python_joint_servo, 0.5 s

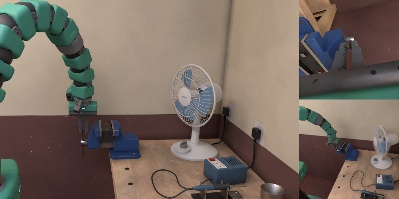R joints -56 11 2 26 3 12 -39, 321 459 999, 0 17 -99, -100 0 0, 12. Torso joints 388. Camera 349 -849 1465, 18 95 -25, 98 -17 4
arm.servo_j([-0.984, 0.186, 0.040, 0.450, 0.054, 0.215, -0.676])
arm.gripper.move(0.012)
torso.move(0.388)

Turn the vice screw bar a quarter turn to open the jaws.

arm.servo_j([-1.004, 0.198, 0.032, 0.427, 0.067, 0.233, -0.655])
arm.gripper.move(0.000)
